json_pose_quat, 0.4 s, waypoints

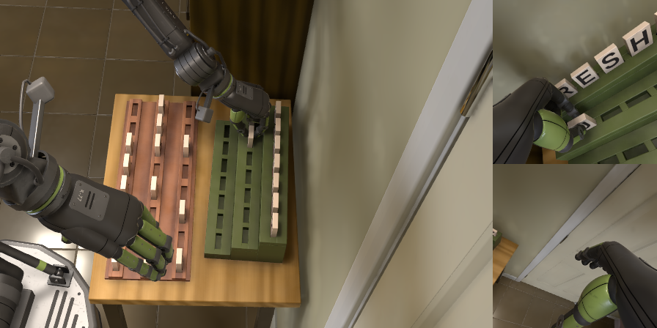R 454 -157 489, 0 0 -100, 100 0 0, 96, tips 15 -12 123, 21 106 124, 4 106 125, -13 107 122, -28 104 102. L 586 331 86, 7 0 -100, -99 -12 -7, 0, tips 15 -36 124, 17 -57 125, 6 -45 62, -10 -42 56, -22 -41 51. Base. Camera 614 -509 1235, -2 55 -83, 99 13 6
{"right": {"position": [0.454, -0.157, 0.489], "rotation": [0.001, -0.707, -0.707, 0.001], "gripper": 0.096, "thumb": [0.015, -0.012, 0.123], "index": [0.021, 0.106, 0.124], "middle": [0.004, 0.106, 0.125], "ring": [-0.013, 0.107, 0.122], "little": [-0.028, 0.104, 0.102]}, "left": {"position": [0.586, 0.331, 0.086], "rotation": [0.023, -0.748, 0.663, -0.027], "gripper": 0.000, "thumb": [0.015, -0.036, 0.124], "index": [0.017, -0.057, 0.125], "middle": [0.006, -0.045, 0.062], "ring": [-0.010, -0.042, 0.056], "little": [-0.022, -0.041, 0.051]}, "base": [0.000, 0.000, 0.000]}

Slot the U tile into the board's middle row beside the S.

{"left": {"position": [0.586, 0.332, 0.085], "gripper": 0.004, "thumb": [0.016, -0.033, 0.124], "index": [0.016, -0.060, 0.125], "ring": [-0.010, -0.041, 0.056], "little": [-0.021, -0.040, 0.052]}}
